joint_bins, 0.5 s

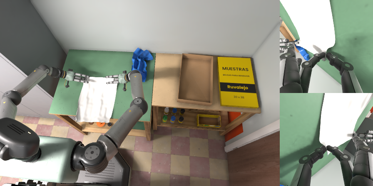R joints 73 33 -96 51 -40 36 13, 703 -160 846, 17 71 -69, -33 70 63, 0, tips 0 -7 146, 23 77 145, 0 7 149, -23 88 140. L joints 68 29 -83 51 -48 27 7, 700 113 842, 17 -71 -69, 33 70 -63, 0, tips 0 8 146, 23 -89 140, 0 -9 149, -23 -78 145. Torso joints 753. Base. Camera 2 -504 2150, 42 10 -90, 10 -99 -6

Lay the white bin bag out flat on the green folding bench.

125 104 122 83 151 140 111 0 128 128 128 128 128 128 128 128 128 128 128 128 132 103 116 78 151 147 104 0 128 128 128 128 128 128 128 128 128 128 128 128 128 128 128 128
